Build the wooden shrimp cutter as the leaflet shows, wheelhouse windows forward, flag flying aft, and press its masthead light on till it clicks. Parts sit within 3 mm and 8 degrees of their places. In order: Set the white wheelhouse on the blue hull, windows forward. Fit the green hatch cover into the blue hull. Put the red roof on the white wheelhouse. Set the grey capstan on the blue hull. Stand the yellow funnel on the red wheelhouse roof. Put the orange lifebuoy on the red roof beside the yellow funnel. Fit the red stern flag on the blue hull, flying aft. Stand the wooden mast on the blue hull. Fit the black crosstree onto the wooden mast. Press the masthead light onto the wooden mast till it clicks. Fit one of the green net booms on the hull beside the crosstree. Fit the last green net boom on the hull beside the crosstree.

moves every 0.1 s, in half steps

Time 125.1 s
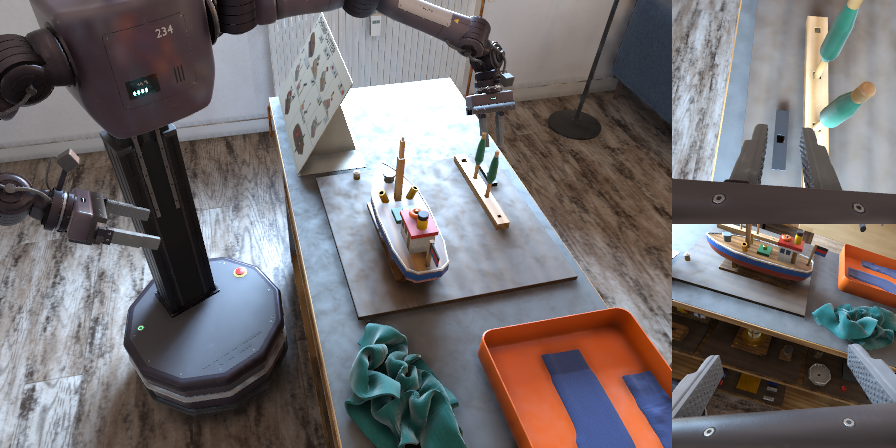C544 R420663420582552524543472414110e300650436 L597707540512582444402500479028e512623575

R497540502e500536497 L498538501e502542496
R498540501e500538497 L497538500e502542496
R497538500e502538496 L497536500e500540497
R496530501e501536494 L496528501e500538500
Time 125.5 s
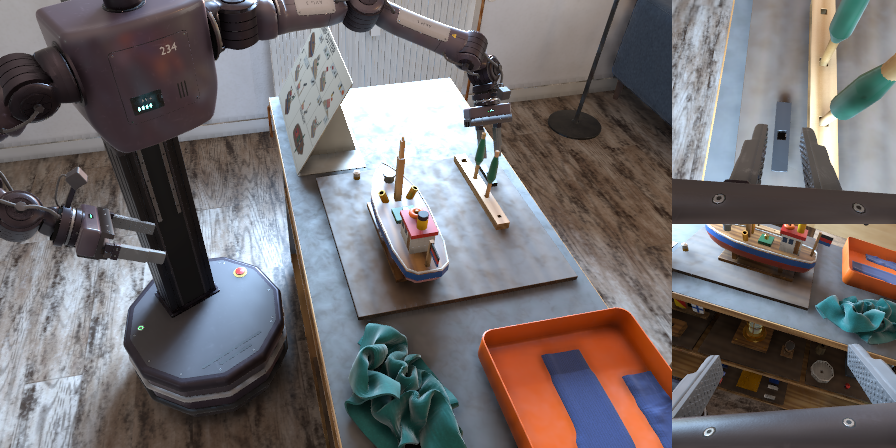C544 R420672420582552524543472414110e300659436 L597716540512582444402500479028e512631575

R496518501e501524494 L496514501e500528500
Re501508494 Le500512497
hold
hold
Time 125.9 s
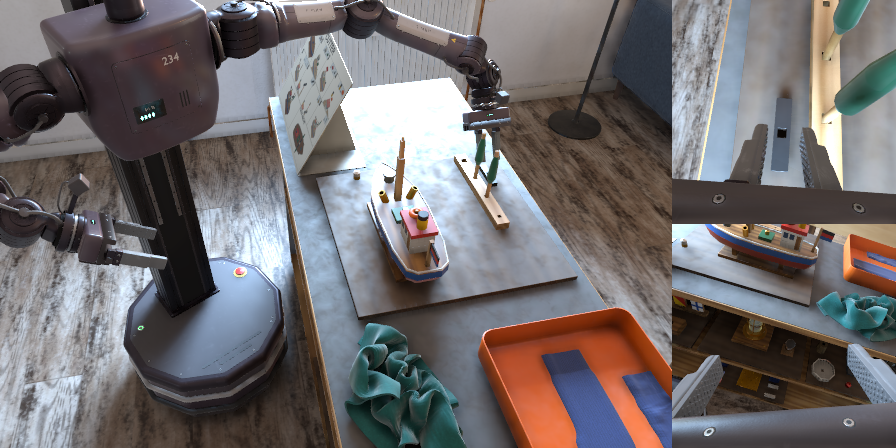C544 R420674420582552524543472414110e300663435 L597718540512582444402500479028e512635576

L497500500
hold
L497502500
L498510497
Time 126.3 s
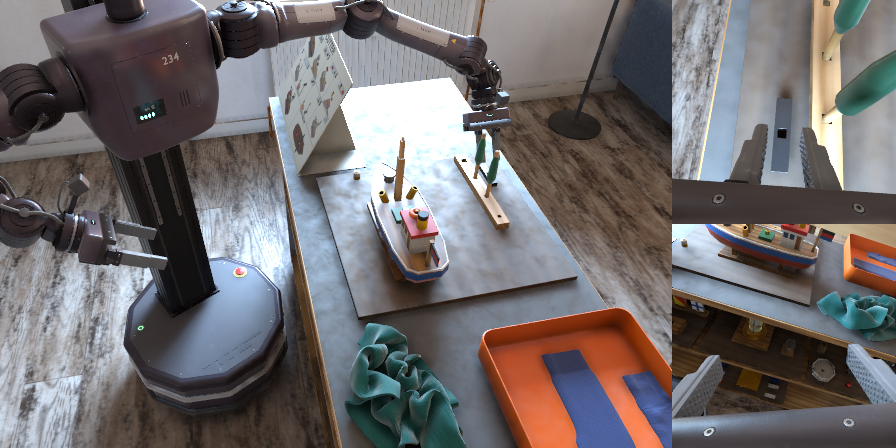C544 R420674420582552524543472414110e300662435 L597719540512582444402500479028e512635575

L499516496
L499510498
L497502500
hold
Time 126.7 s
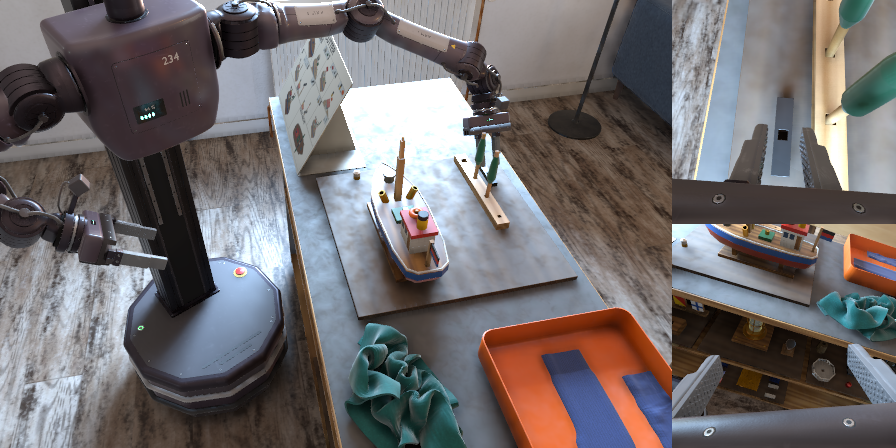C544 R420674420582552524543472414110e300662435 L598721539512582444402500479028e512636574

hold
L498510497
L498522494
L499524491
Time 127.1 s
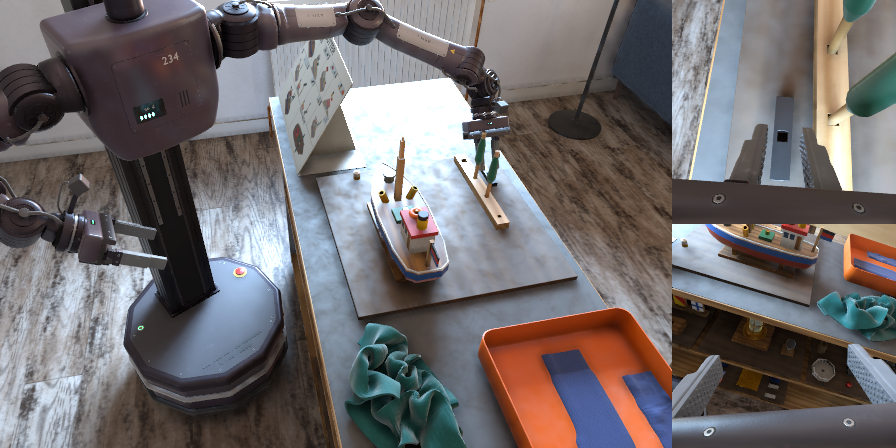C544 R420674420582552524543472414110e300663435 L598725538512582444402500480028e513638573

L500520493500500500472
L499516496
L497510495
L497504500
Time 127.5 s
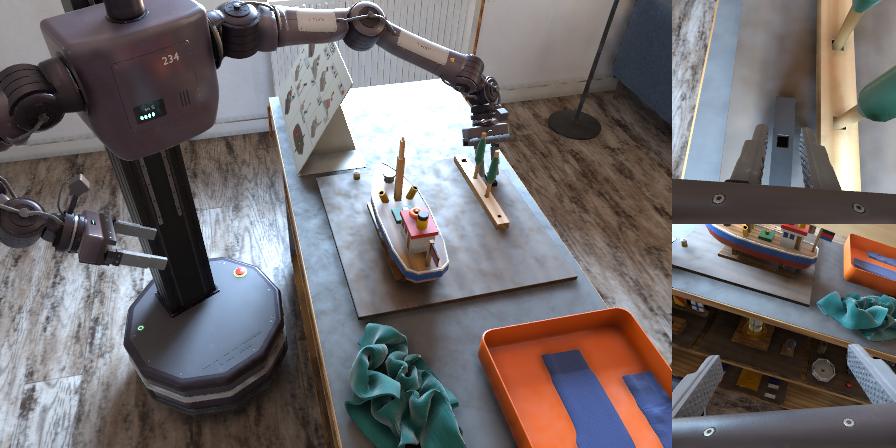C544 R420674420582552524543472414110e300663435 L598728537512582444402500480020e513641571

hold
hold
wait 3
L497482500
L497468500
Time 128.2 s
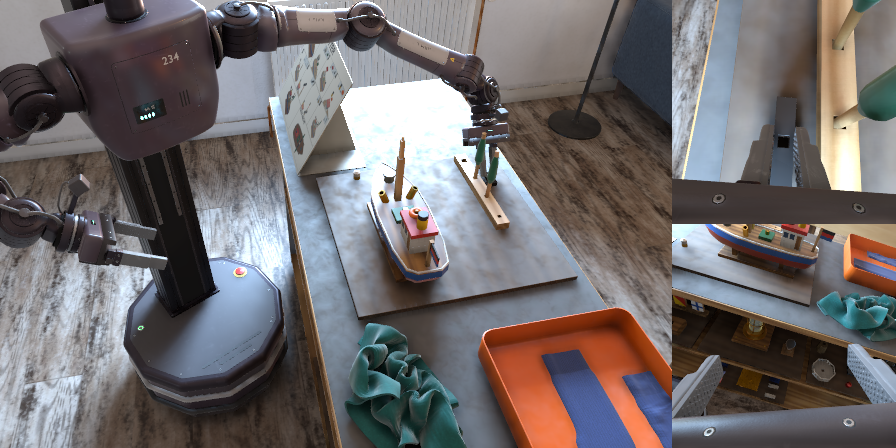C544 R420674420582552524543472414110e300663435 L598728537512582444402500479017e513640571

L496466501
L494474499
L496486501
L497494500
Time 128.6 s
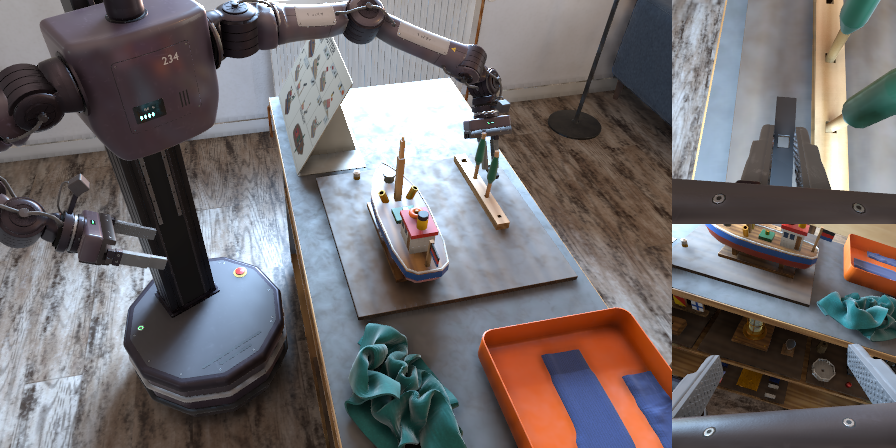C544 R420674420582552524543472414110e300663435 L598722537512582444402500479017e513637573

hold
hold
hold
R496494501 L497492502
R496486501e500484497 L497482502e502486499
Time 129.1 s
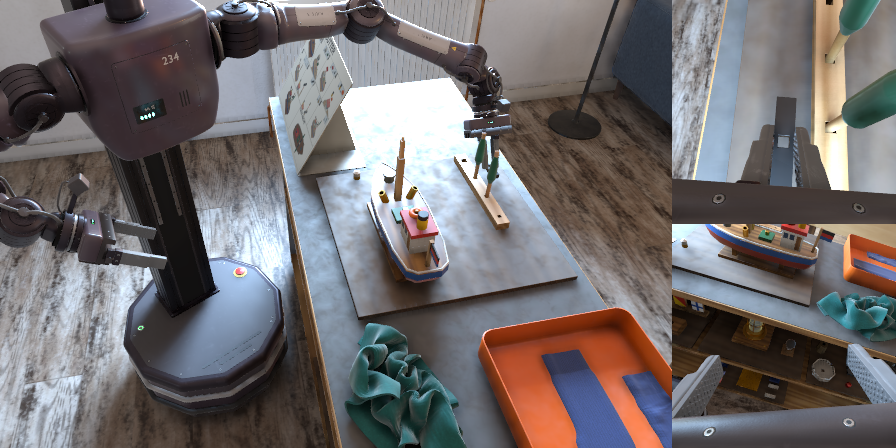C544 R420673420582552524543472414110e300662435 L598721537512582444402500479017e513637573

R497476500e500470497 L497474500e500474497
R497466500e500462497 L497464500e502468496
R496458501e502460496 L497456500e500464497
R497452502e501456494 L496448501e500458500
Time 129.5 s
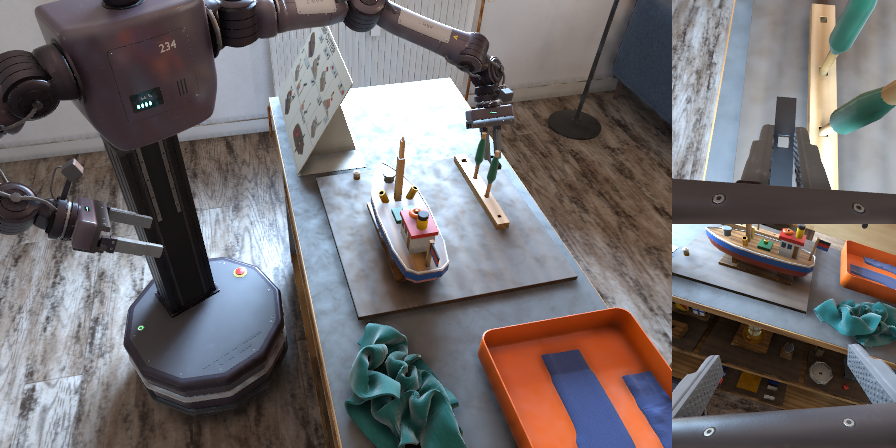C544 R420667420582552524543472414110e300656435 L598715537512582444402500479017e513629573

R497452502e501456494 L496450501e502460499
R496460501e500460497 L497460500e501464494
R497464500e500460497 L497462500e501466494
R497466500e502460499 L497462500e502466496
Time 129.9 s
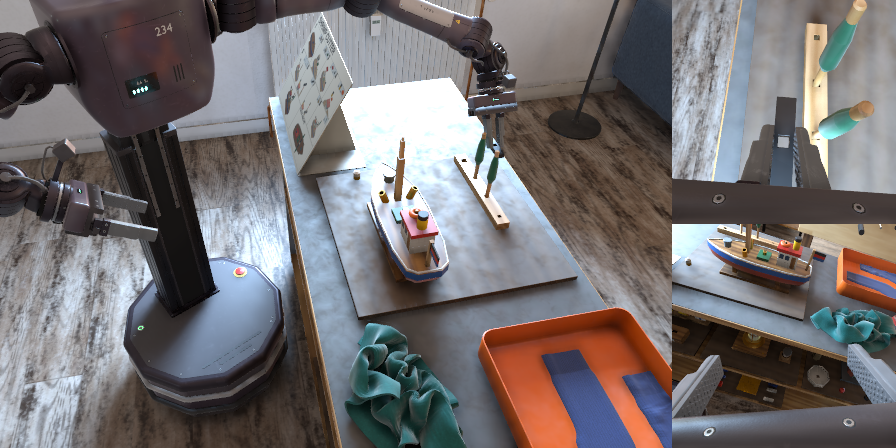C544 R420656420582552524543472414110e300647435 L598704537512582444402500479017e513621574

R496462501e502460499 L498460501e502464496
R496462501e500460497 L497460500e502464496
R496462501e500460497 L496460501e500466497
R496464501e500460497 L496460501e500466497
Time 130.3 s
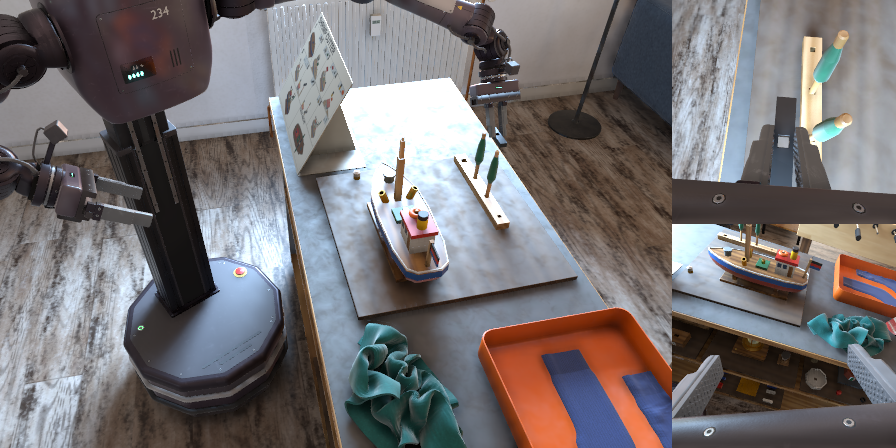C544 R420648420582552524543472414110e300639435 L598696537512582444402500479017e513612574

R498464501e500460497 L497460500e502466496
R498466501e500462497 L497464500e501466494
R496466501e502462499 L497464500e501466494
R496460501e500460497 L496458501e500464497
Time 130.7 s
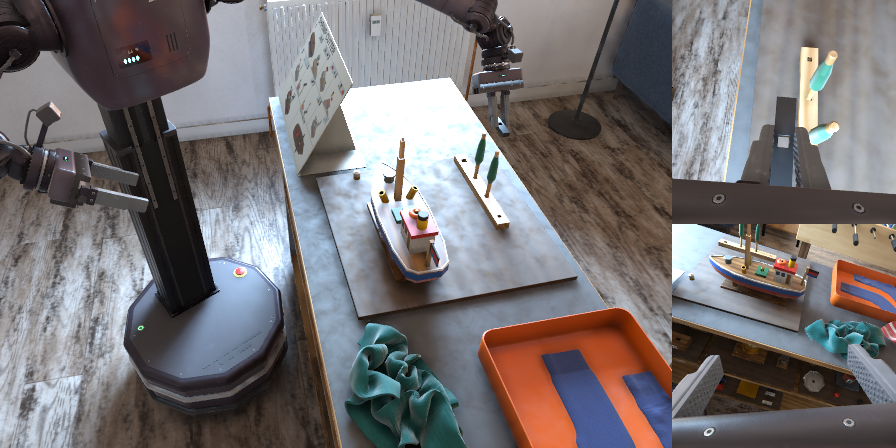C544 R420640420582552524543472414110e300631435 L598688537512582444402500480017e513605574

R496460501e500458497 L496458501e500464497
R496462501e500460497 L496460501e502464496
R496462501e500458497 L497460500e501464494
R497462500e500460497 L497462500e501466494
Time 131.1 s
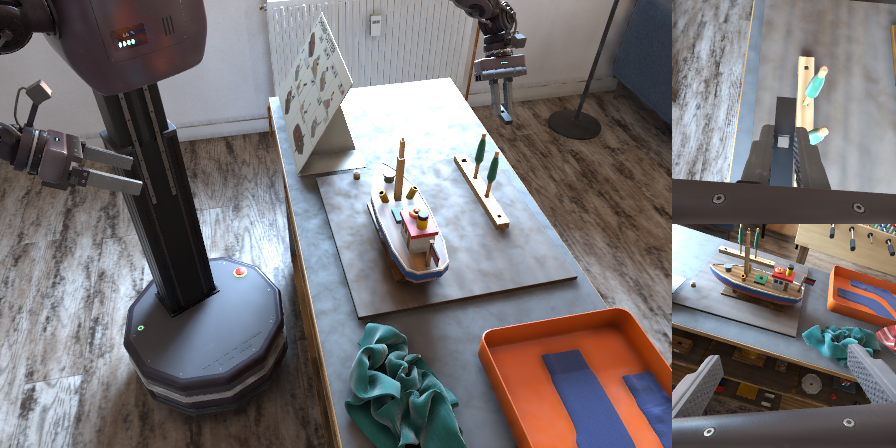C544 R420632420582552524543472414110e300622435 L598680537512582444402500479017e513596574

R496462501e500460497 L497460500e502466496
R496466501e500462497 L496462501e500466497
R496466501e500462497 L496464501e502468496
R496464501e500462497 L496462501e502466496
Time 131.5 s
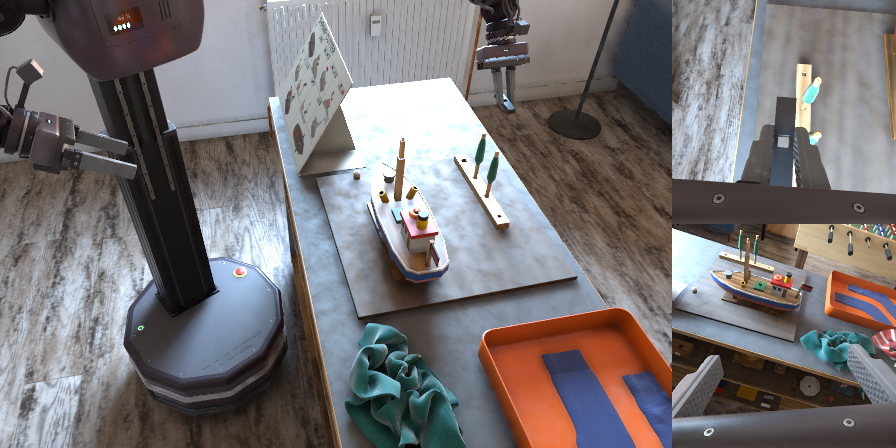C544 R420625420582552524543472414110e300615435 L598673537512582444402500479017e513588574

R496464501e500460497 L497460500e501466494
R496464501e500462497 L497462500e501466494
R496464501e500462497 L496464501e501468494
R496468501e502462499 L496466501e501470494
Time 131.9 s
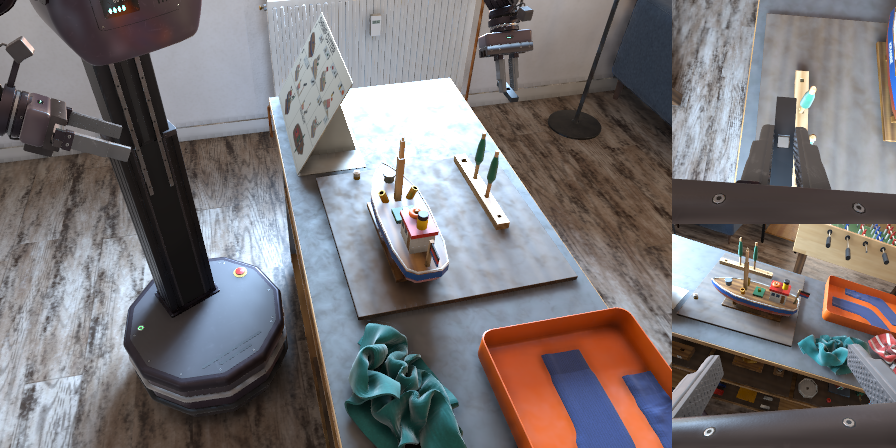C544 R420616420582552524543472414110e300607435 L598664537512582444402500479017e513581574

R497478502e501466502 L496474501e503474493
R497488502e500478500 L496484501e503484493
hold
hold
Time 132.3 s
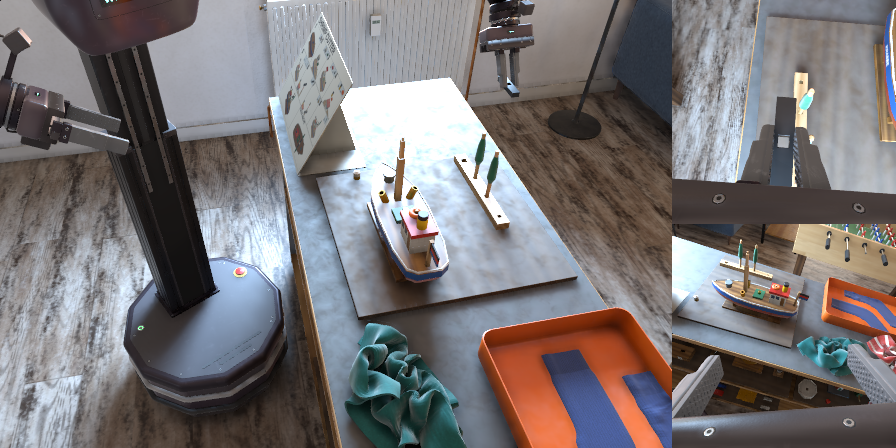C544 R420614420582552524543472414110e300603436 L598662537512582444402500480017e513577573

L497496500
hold
hold
R496498501 L485496493500490500500
L473496482500482500500
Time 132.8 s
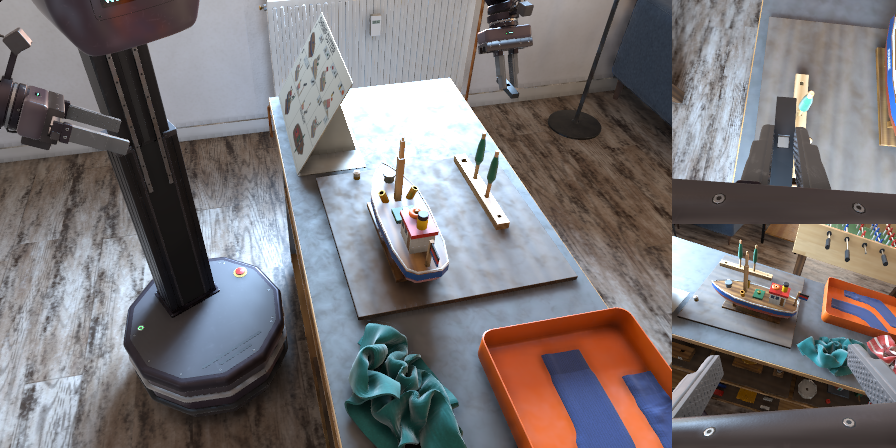C544 R421614420582552524543472414110e300603436 L597662536514582445403500475017e512576576

L460492474500474500500
L453490467500468500500
L448490464499466498500
L446492462499464498500
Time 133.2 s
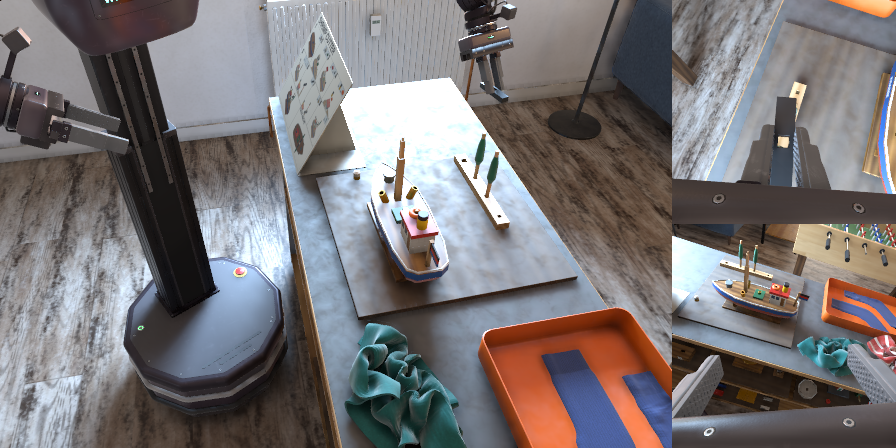C544 R420614420582552524543472414110e300603436 L587661529528582450412500452017e504574591

L448492461498464501500
L451492461498466501500
L450494464500466500500
L448494464500464500500
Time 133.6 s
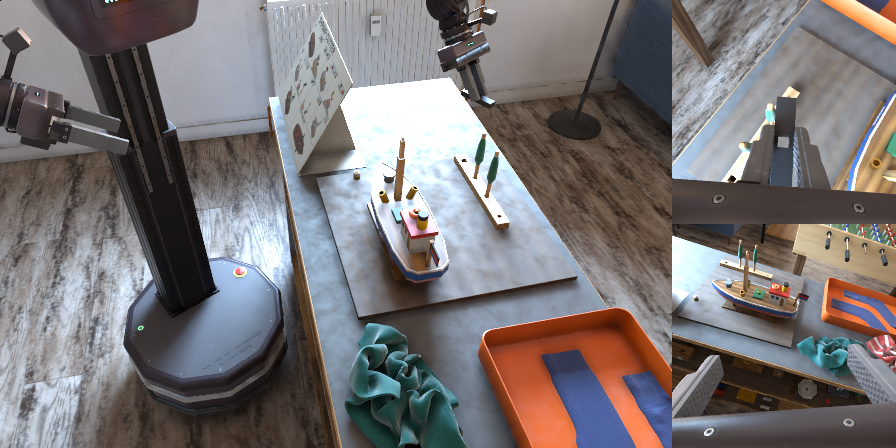C544 R420614420582552524543472414110e300602435 L576660520540582459428500430017e499574597

L447494466500464500500
L447494466500466500500
L447494466500464500500
L447494466502464499500
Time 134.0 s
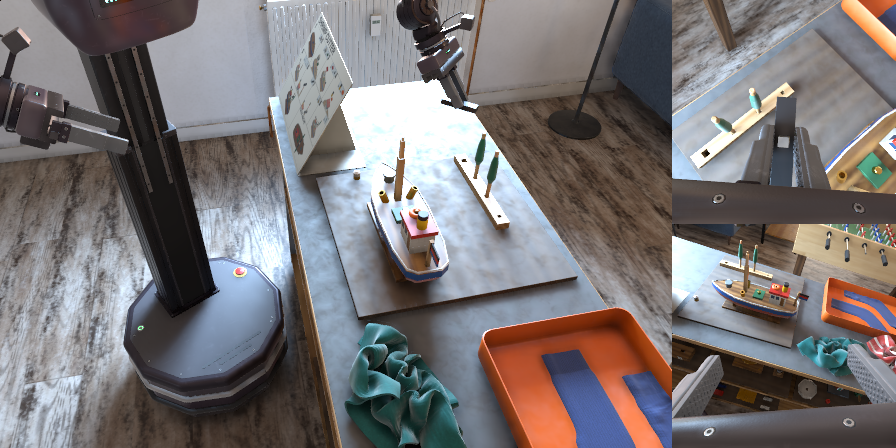C544 R420614420582552524543472414110e300602435 L565659512550582471450500413017e499573597

L449494465502464499500
L449496465501464502500
L447496466501464502500
L445494467500464500500e545494425
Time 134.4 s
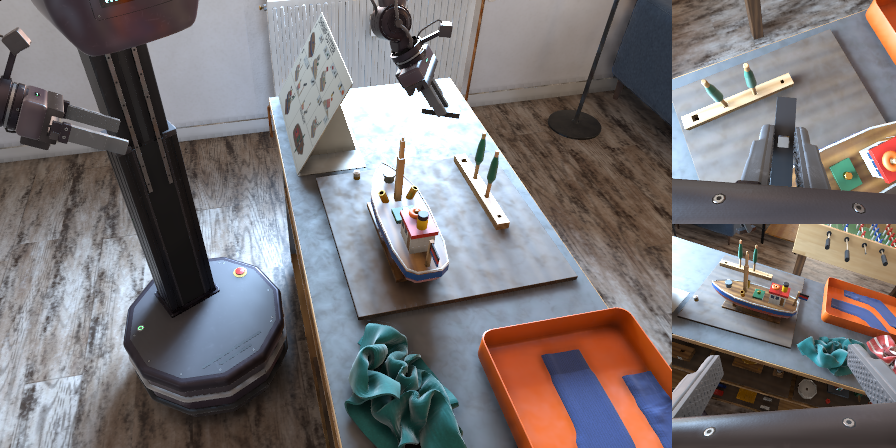C544 R420614420582552524543472414110e300602435 L554658505556582486475500403017e506574587

L447494469500464500500
L448492468500464500500
L445494467500464500500
L448494468500464500500e531488381
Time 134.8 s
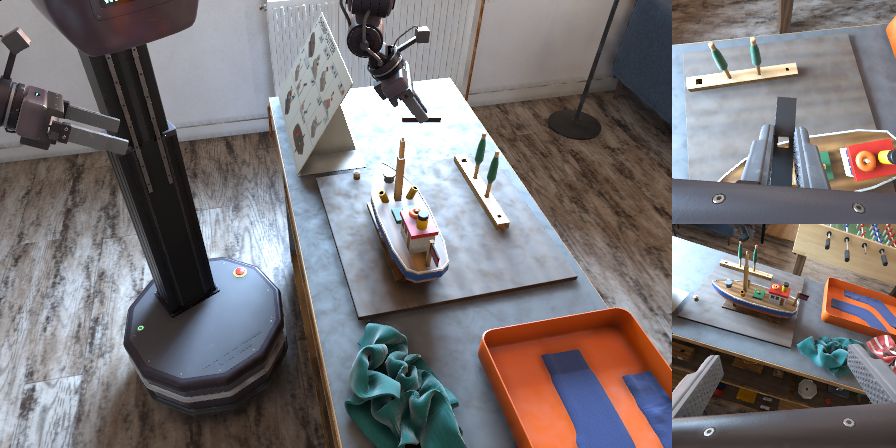C544 R420614420582552524543472414110e300603435 L542657497558582501501500400017e515572567

L452500473501468502500e518472382
L461502479500472500500e507460395
L472506488500478500500e499466422
L480512492500486500500e497484443
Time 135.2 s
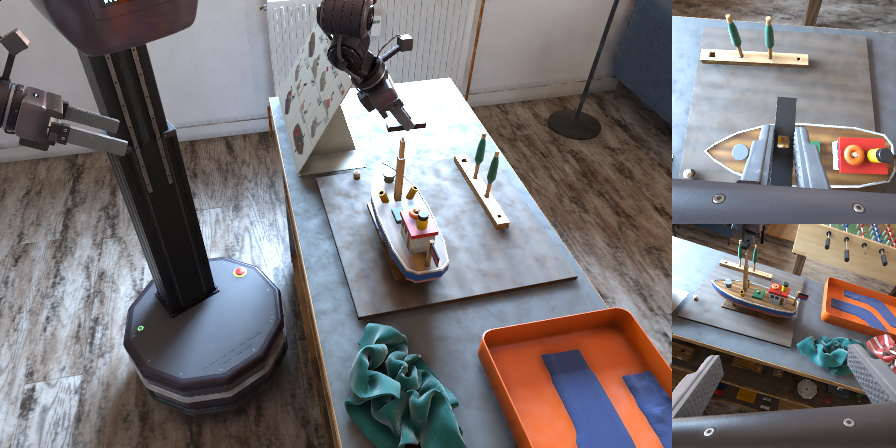C544 R420614419582552524543473414110e300602436 L535658492557582512519501402017e517565545

L489520498500492500500e497496461
L496522501e497496475
L500514503
hold
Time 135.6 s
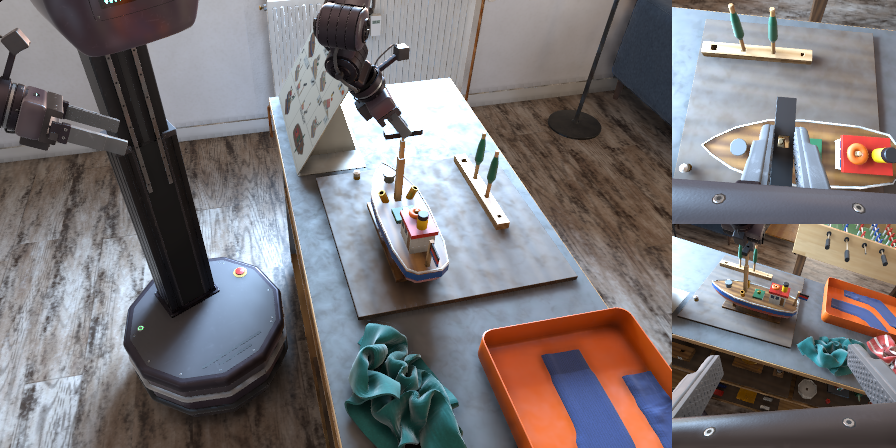C544 R420614420582552524543472414110e300603436 L534662492556582513522501402017e517565540

hold
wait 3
L500500503
L502500503
hold
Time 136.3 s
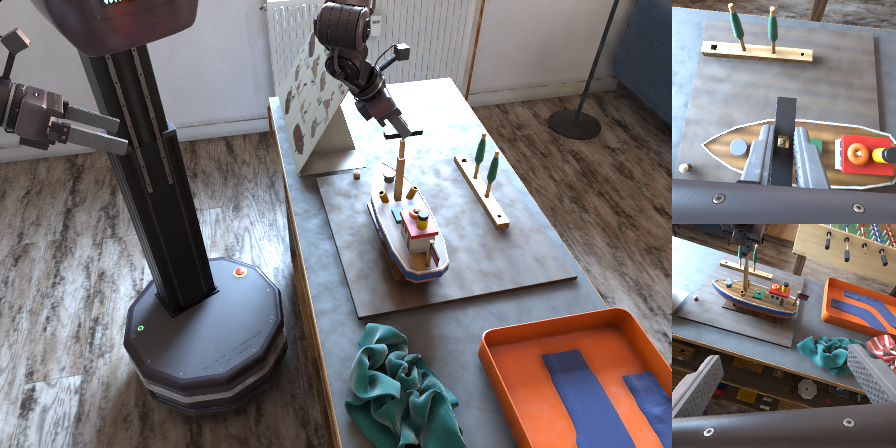C544 R420614420582552524543472414110e300603436 L534662492556582513521501402017e517565540

hold
hold
L498500504498500501500
L499502506
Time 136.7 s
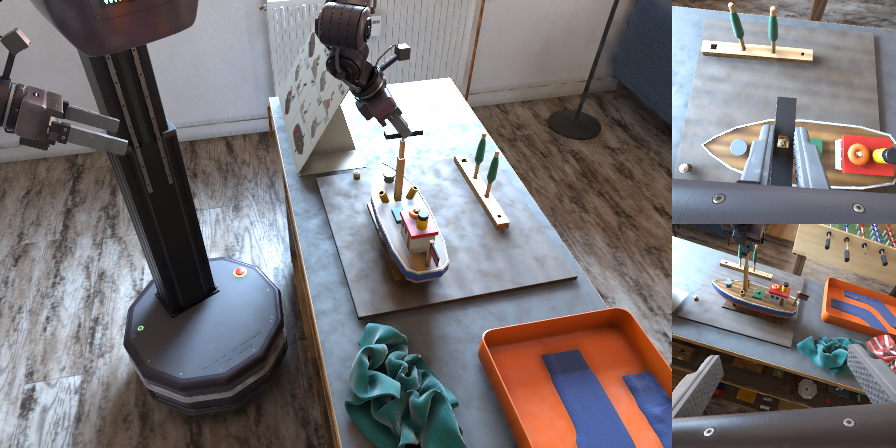C544 R420614419582552524543472414110e300603436 L535662492556582513522500402017e517565541

L499500506
hold
hold
hold
L498506501497500500500
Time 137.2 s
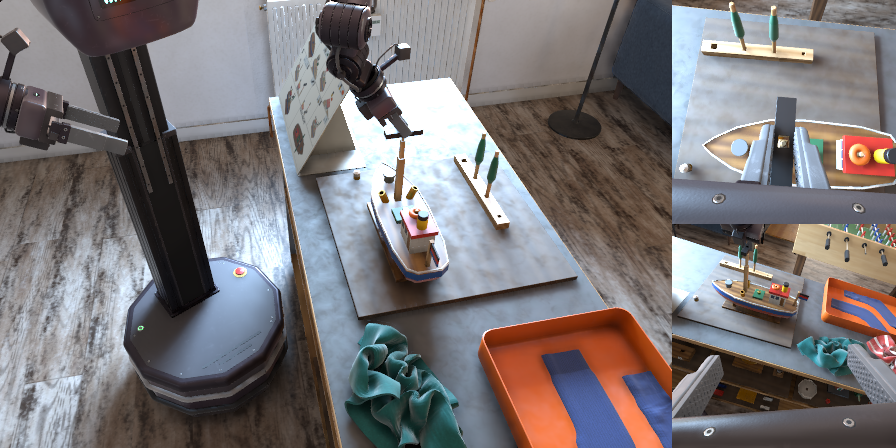C544 R420614420582552524543472414110e300603436 L535662493556582512521500402017e517565542

L498512501
L500514503
L500514503
L498516501
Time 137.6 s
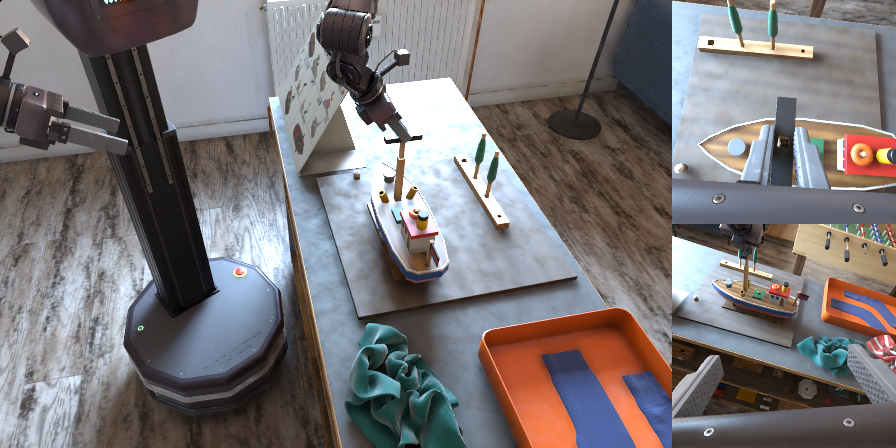C544 R420614420582552524543472414110e300603436 L535666493556582512522499402017e517566541

L498520501
L500526503
L500530503
L498532501
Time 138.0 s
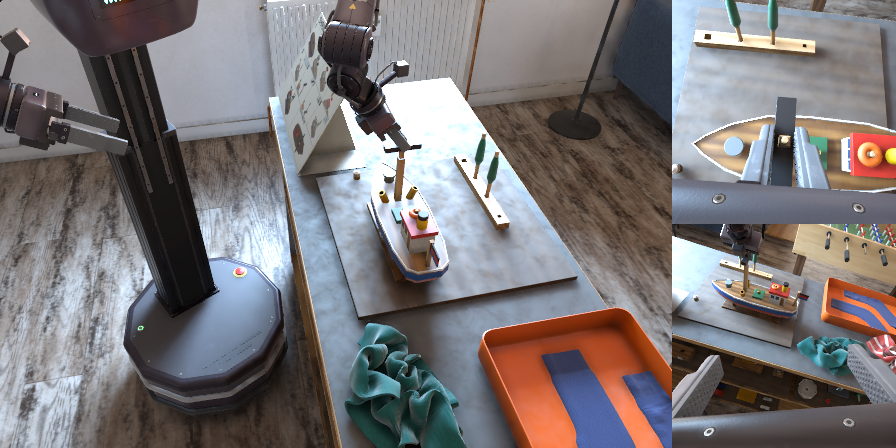C544 R420614420582552524543472414110e300603436 L535671493556582512522499402017e517569539

L498532501
L500524503
L498514504
hold
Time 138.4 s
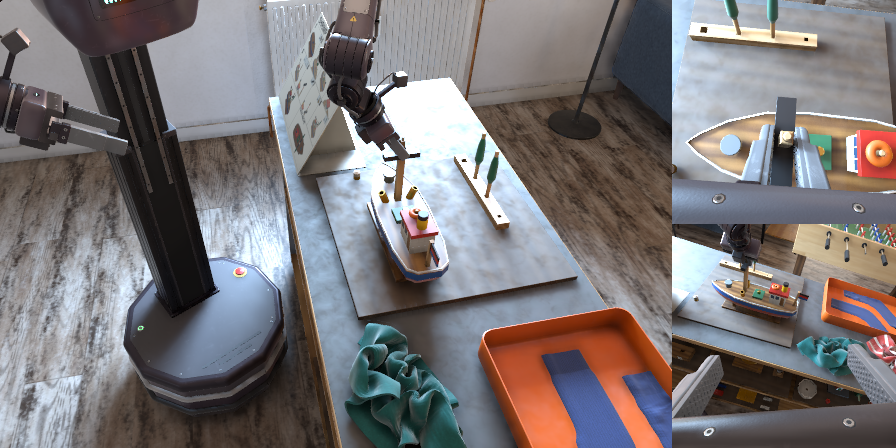C544 R420614420582552524543472414110e300603436 L535677493556582511521499402017e517572538

L500500503
hold
hold
L498498501500500500511
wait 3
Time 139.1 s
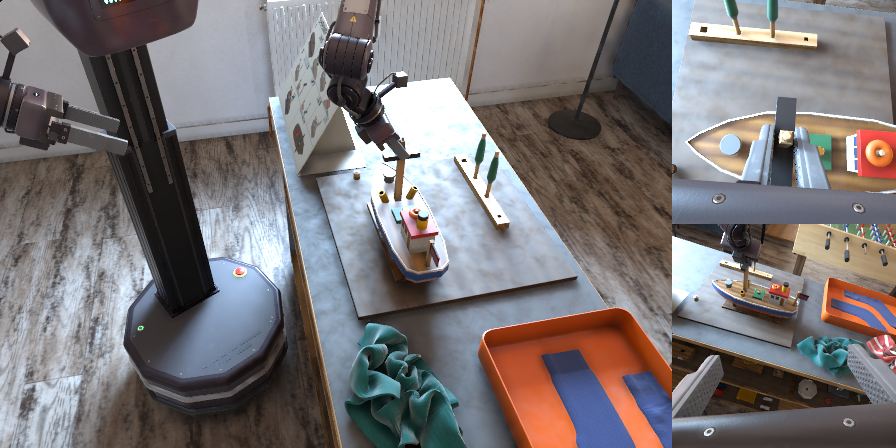C544 R420614420582552524543472414110e300603436 L535677493556582512522499402022e517572538

hold
L500500503
hold
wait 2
L488482501
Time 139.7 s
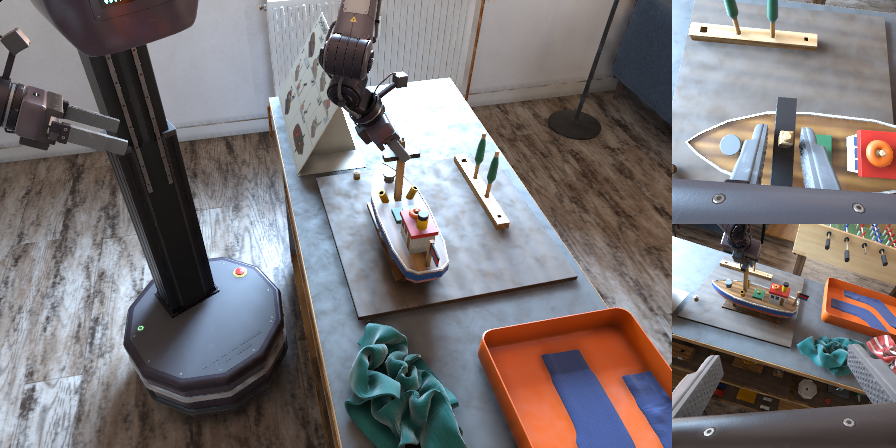C544 R420614420582552524543472414110e300603436 L534677493556582512522499402028e517572538

L476464497
L465450495e499478488
L457444501e496464483
L455456527e497460495
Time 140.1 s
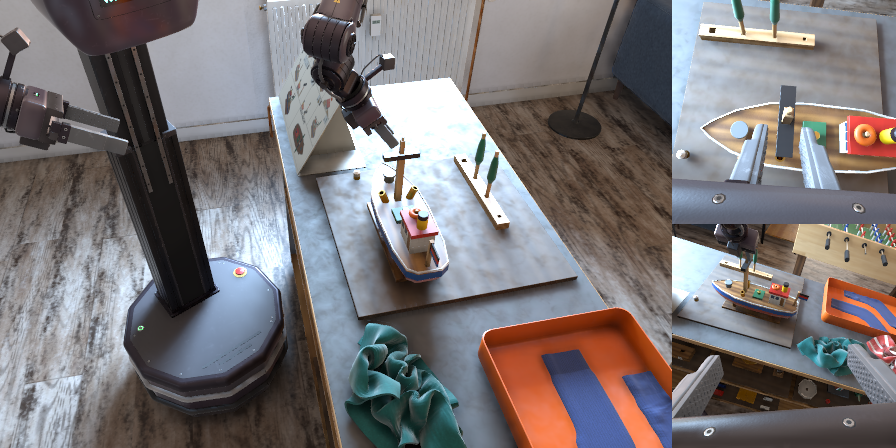C544 R420614420582552524543472414110e300602436 L526666492556582511521499402028e516567536

L459476553e499470513
L470492555500500500500e499476513
L483498539e499486506
L492500520e500494503
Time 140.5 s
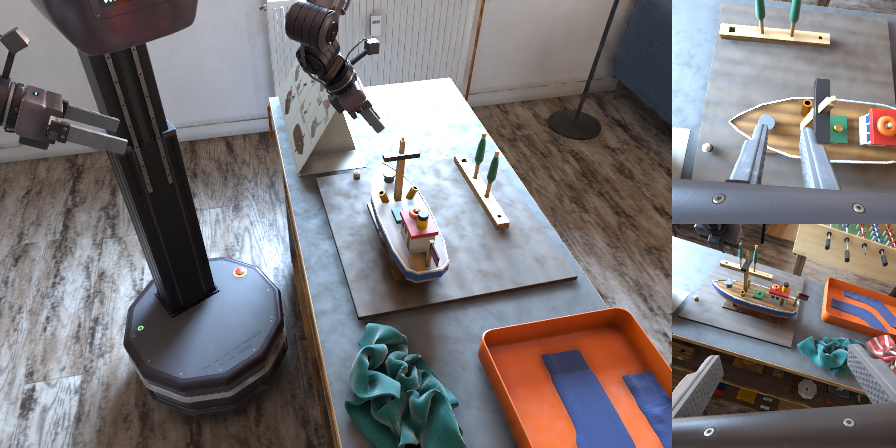C544 R420614420582552524543472414110e300602436 L521664502556582511521499402028e516561539

hold
hold
hold
B500500501
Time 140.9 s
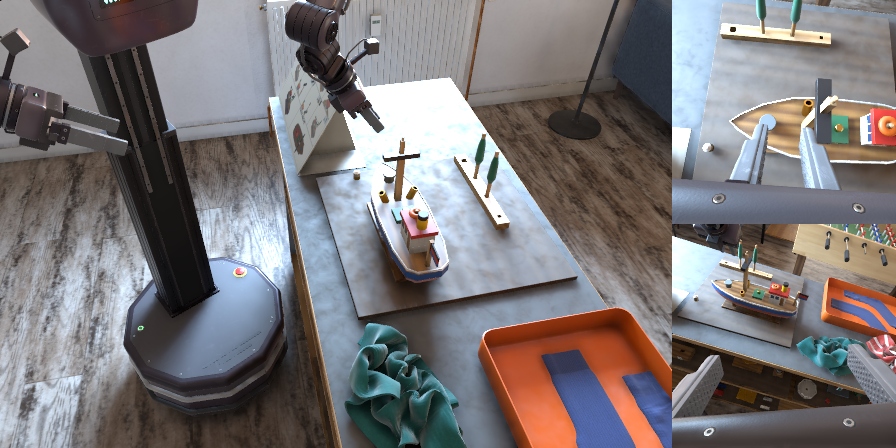C544 R420614419582552524543472414110e300603436 L521664502556582511521499402028e516561539

B500500511
B500500527
B500500544
B500500556
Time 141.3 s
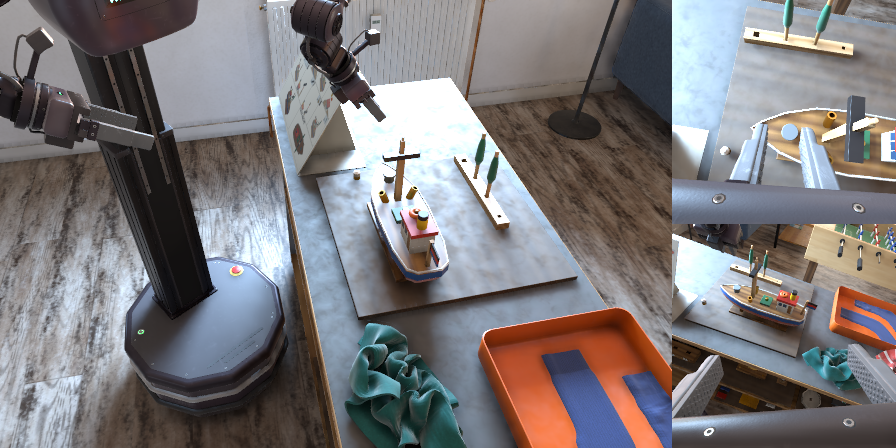C544 R430614423579552532551472418110e307603429 L522664515555582517531499405028e515561549

B500500559
L501500504 B500500555
B500500544
B500500528
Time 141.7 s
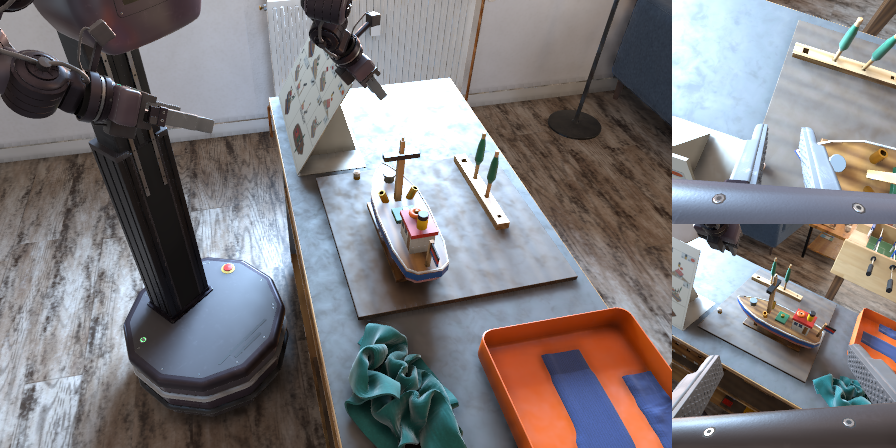C544 R446614431573552544563472427110e324603417 L523665536551582525545499411028e509561570

hold
hold
hold
hold
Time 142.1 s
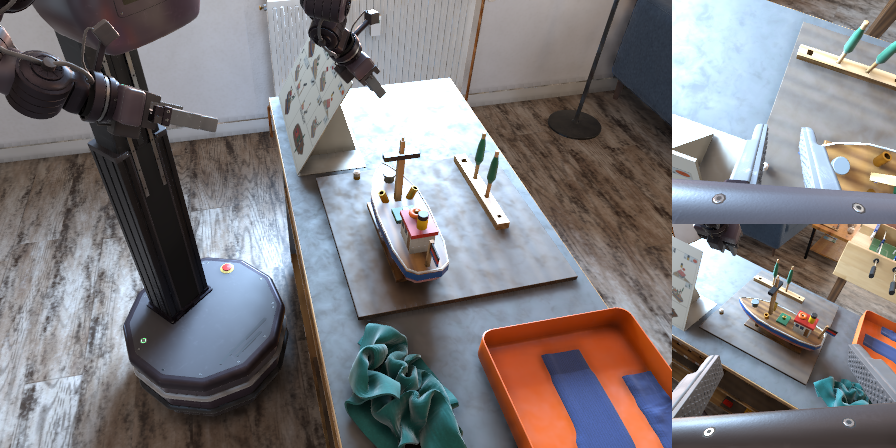C544 R446614431573552544563472427110e326603416 L522664536551582525545499411028e508561572

hold
hold
L492526503496494505508
L484556499494486512500
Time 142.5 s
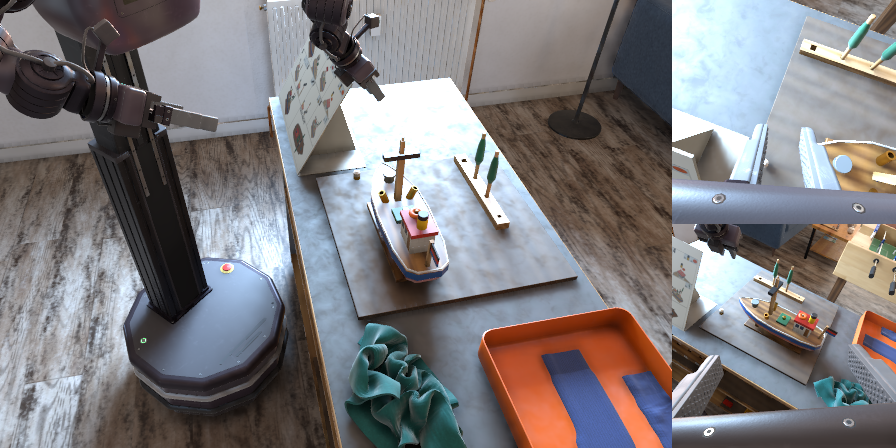C544 R446614431573552544563472428110e326603416 L521669537548584525548499412028e509562571

L479582498492478516500
L474600494488472518500
L471608493485472520500e500570503
L471608496484472519500e494580519
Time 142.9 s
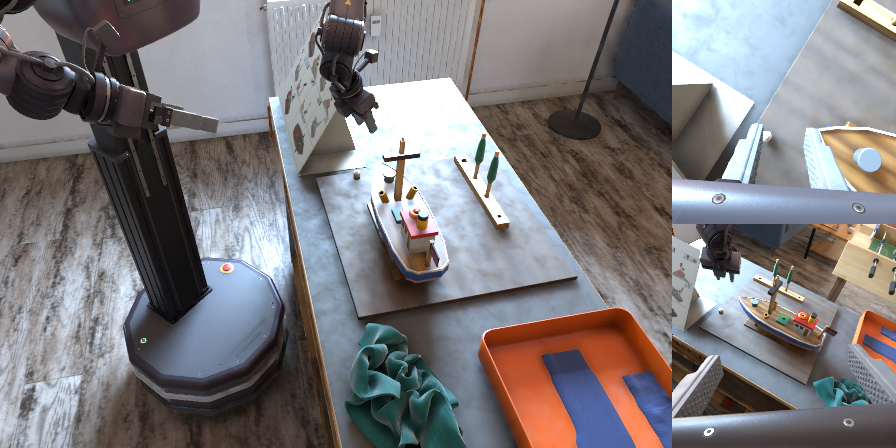C544 R446614431573552544563472427110e326603416 L516691535531592526565500424036e509575569

L471608501484472519500e491574521
L473604504483472517500e490558510
L477592506483476514500
L483574507487482509500
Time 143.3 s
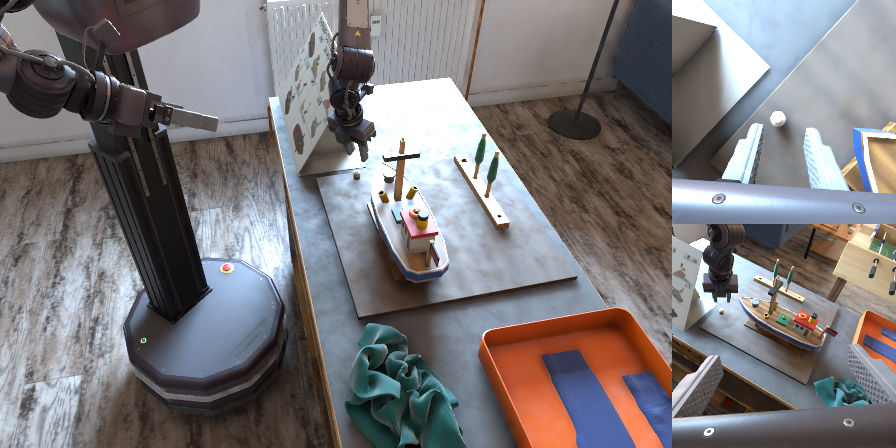C544 R446614432573552544563472428110e326603416 L511713536515597519579500438036e507589572

L490554507492488506500
L496534505495494503500
L498516504
hold
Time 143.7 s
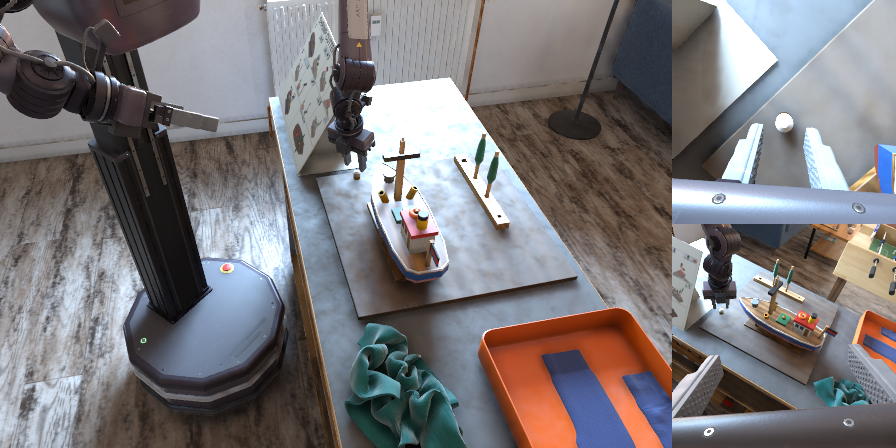C544 R446614431573552544563472428110e326603416 L510719536512598517581500442036e506593572

hold
hold
hold
L502516503
L503532505e491528501
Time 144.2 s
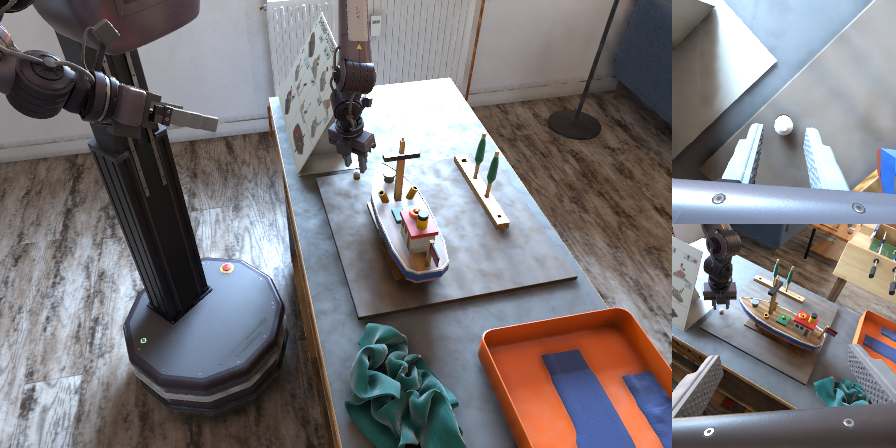C544 R446614431573552544563472428110e326603416 L510722537512598517581500442036e506594572

L502536506498500501500
L503532508498500501464
L502524506499500498500
L501516504
